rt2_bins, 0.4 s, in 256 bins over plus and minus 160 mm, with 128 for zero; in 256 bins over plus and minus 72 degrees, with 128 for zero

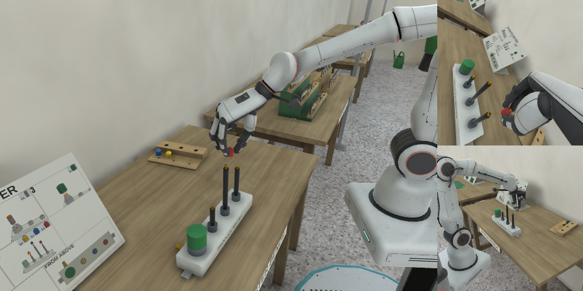R 583 -63 223, 13 -9 -99, 95 31 9, 14, tips 21 46 176, 34 81 178, 9 83 177, -14 61 79, -31 60 72. Base. Camera 585 794 697, 3 -88 -48, -100 -4 1

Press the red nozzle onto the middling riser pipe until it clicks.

0 115 147 125 128 129 129 255 128 128 128 128 128 128 128 128 128 128 128 128 128 128 128 128 128 128
